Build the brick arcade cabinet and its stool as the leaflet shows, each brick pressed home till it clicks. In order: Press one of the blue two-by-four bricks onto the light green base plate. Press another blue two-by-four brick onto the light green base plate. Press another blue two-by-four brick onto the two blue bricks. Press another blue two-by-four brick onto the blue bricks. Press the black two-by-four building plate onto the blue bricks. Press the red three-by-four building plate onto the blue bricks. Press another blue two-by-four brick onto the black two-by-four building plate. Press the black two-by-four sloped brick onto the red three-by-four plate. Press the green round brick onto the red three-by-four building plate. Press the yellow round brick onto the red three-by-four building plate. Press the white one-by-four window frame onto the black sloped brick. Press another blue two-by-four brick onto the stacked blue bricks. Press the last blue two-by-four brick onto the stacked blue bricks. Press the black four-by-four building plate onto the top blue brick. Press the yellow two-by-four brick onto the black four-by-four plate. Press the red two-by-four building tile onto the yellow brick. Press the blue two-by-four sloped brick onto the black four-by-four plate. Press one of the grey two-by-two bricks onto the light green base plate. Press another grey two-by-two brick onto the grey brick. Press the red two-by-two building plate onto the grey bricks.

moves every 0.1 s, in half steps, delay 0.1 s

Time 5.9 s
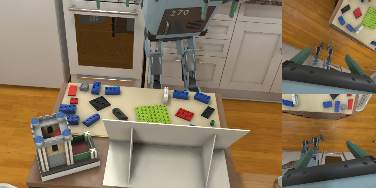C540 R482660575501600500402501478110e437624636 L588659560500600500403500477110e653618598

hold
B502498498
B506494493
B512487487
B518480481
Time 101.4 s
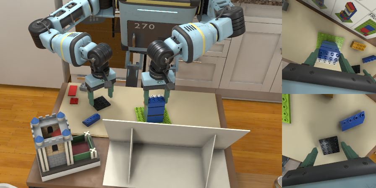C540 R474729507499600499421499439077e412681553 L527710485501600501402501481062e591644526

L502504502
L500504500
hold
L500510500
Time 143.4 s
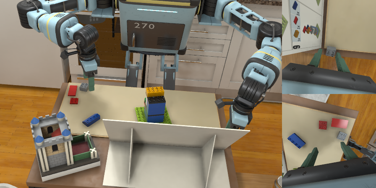C540 R456720520500600500473500596074e397667570 L593727462483598495519509598044e635663534

R422544531500540500500
R438538524500530500500
R461530513500518500500
R479520509500510500500
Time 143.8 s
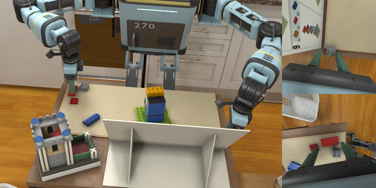C540 R443728525500600500496500600074e390669583 L593727462483598495519509598044e635663534

R492510503
hold
R500500500
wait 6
R502510500
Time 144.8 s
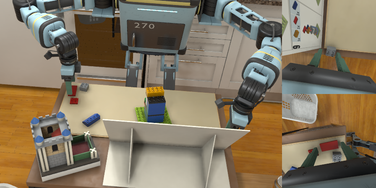C540 R441729526500600500498500600074e390670584 L593727462483598495519508598044e635663534

R502520502500500498500
R502526502
R500524500498500498460
R500516500498500498460
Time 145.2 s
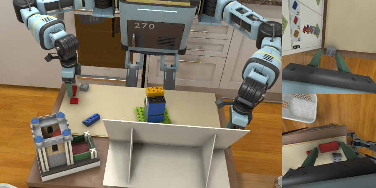C540 R442734526501600500498500600072e390671584 L593727462483598495519508598044e635663534

R500506500500500500460
R500504500500500500490
R500502500500500500490
R500494500500500500490
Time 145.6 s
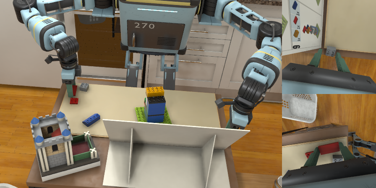C540 R442734526501600499498501600063e390671584 L593727462483598495519509598044e635663534

R502480500500498500500
R512458495500488500500
R527444490500478500500
R554436478500466500500
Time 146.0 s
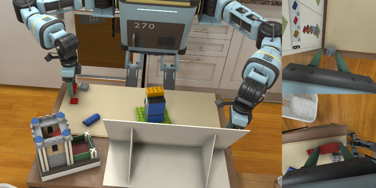C540 R444728525501600499492501600063e390670582 L593727462483598495519508598044e635663534

R578436469500456500500
R593440464500448502500
R599446463500444502500e562476408
R601452461500440500500e572474411
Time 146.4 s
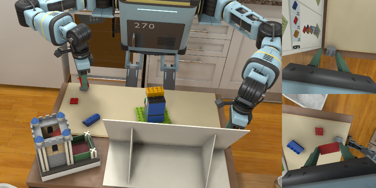C540 R461715519501600500458500591063e401666564 L593727462483598495519508598044e635663534

R603452461500436500500e580476415
R601454461500436500500e583476423
R601454461500436500500
R601452461500436498500
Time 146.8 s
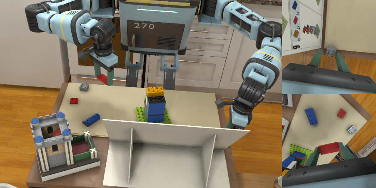C540 R486703509500600500418500557063e419661546 L593727462483598495519508598044e635663534

R603454461500438498500
R603456461498440500500
R605458461498440500500e611468459
R607466461498444500500e608470471
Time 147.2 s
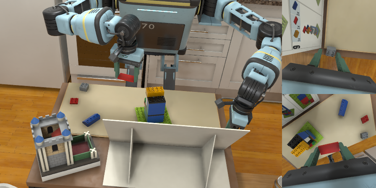C540 R508694500500600501401500514063e441655536 L593727462483598495519508598044e635663534

R603480463498452500500
R578510471500462500500
R549536481500472498500
R521540491498486498500
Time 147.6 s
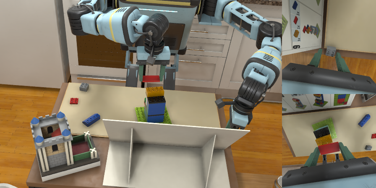C540 R526695494500600501401500484063e459654532 L594727462483598495519508598044e635663534

R504528496498494500500
R500516500
hold
hold
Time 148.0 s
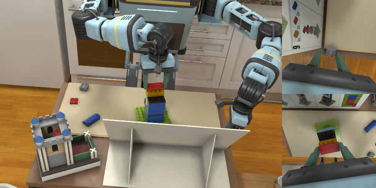C540 R526699494500600500402500481063e460657532 L593727462483598495519508598044e635663534

hold
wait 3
R500502498502500500500
R502506496
R502508496502500500500
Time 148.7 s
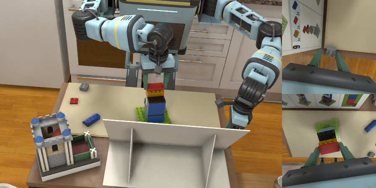C540 R526699493500600501402500481063e460657531 L593727462483598495519509598044e635663534

R500508498
R500506498
R502502498
R502500500
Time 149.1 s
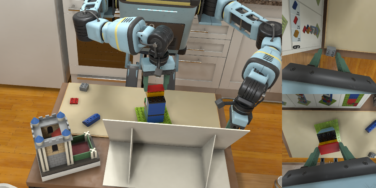C540 R526700493500600502402500481063e461657531 L593727462483598495519508598044e635663534

R502502502
R500502504
R498500502
R496500500
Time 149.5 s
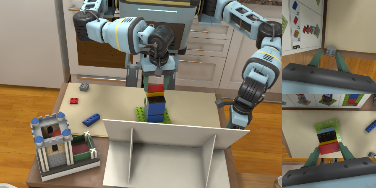C540 R527700493500600501402500481063e460658531 L593727462483598495519508598044e635663534

R496502498
R498502498
R500502498
hold
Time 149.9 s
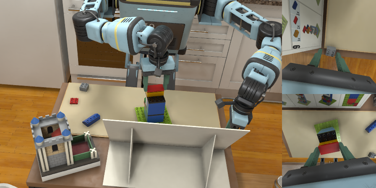C540 R526700493500600502402500481063e461658531 L593727462483598495519509598044e635663534

R500502500
R500508500
R500516500
R498528500
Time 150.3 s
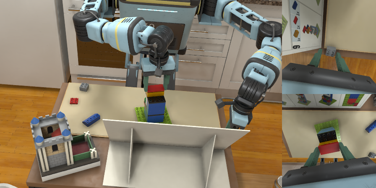C540 R527700493500600501402500481063e461658531 L593727462483598495519509598044e635663534

R498540500
R498536500
hold
R498520498
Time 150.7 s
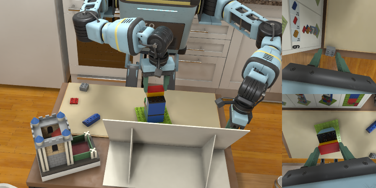C540 R527701493500600501402500481063e460659531 L593727463483598495519509598044e635663534

R498506498e500492500
R498504500e500492500
Re500498500
hold
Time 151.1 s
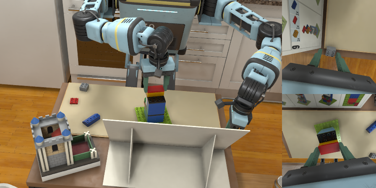C540 R527701493500600501402500481063e460657531 L593727462483598495519509598044e635663534

hold
R498502500
R498500500502498502512
hold
hold
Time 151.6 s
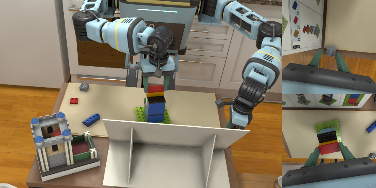C540 R526701493500600502402500481074e460657531 L593727462483598495519509598044e635663534

hold
hold
hold
R500488500
